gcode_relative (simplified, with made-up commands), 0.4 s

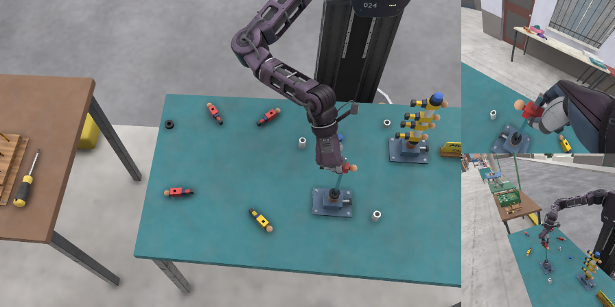R 584 -116 267, 1 34 -94, 100 -3 0, 7, tips 13 25 104, 13 53 105, 6 38 52, -9 36 47, -18 35 43. Base. Camera 1122 -274 1394, -45 -11 -89, -7 99 -8

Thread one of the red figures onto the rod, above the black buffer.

G91 G1 X0.0 Y0.5 Z-95.7 A0.0 B0.0 C0.0 S0.0
